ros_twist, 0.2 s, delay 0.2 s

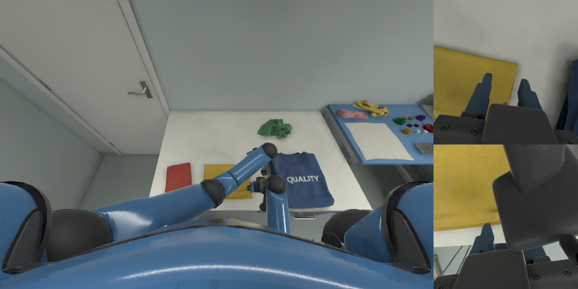R 318 -195 931, 22 14 -97, 2 -99 -14, 42. L 484 -199 929, 27 14 -95, 3 -99 -14, 42. Base. Head 0 57. Camera 100 0 1698, 54 0 -84, 0 -100 0

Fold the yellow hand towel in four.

right_twist: {linear: {x: -0.001, y: 0.000, z: -0.090}, angular: {x: 0.00, y: 0.00, z: 0.00}}
right_gripper: {position: 0.042}
left_twist: {linear: {x: -0.001, y: 0.001, z: -0.092}, angular: {x: 0.00, y: 0.00, z: 0.00}}
left_gripper: {position: 0.042}
cmd_vel: {linear: {x: 0.000, y: 0.000}, angular: {z: 0.00}}
head: {pan: 0.00, tilt: 0.00}
